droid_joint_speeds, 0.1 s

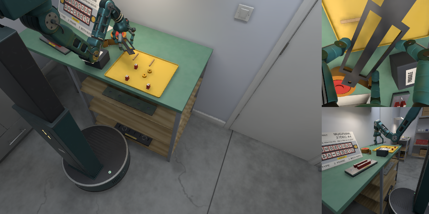R joints -1 24 108 -27 -106 -158, 487 -47 1009, -16 -5 -99, -79 61 10, 89, tips 0 -59 152, 43 25 153, -43 25 152. Torso joints 756. Base. Camera -354 -683 1836, 52 21 -82, 44 -90 5

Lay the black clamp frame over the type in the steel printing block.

[-0.59, -0.04, 0.12, -0.15, -0.17, 0.23, 0.50, 0.000, 0.000, 0.000, 0.000, 0.000, 0.000, 0.000, 0.000, 0.000, 0.000, 0.000, 0.000, 0.00]
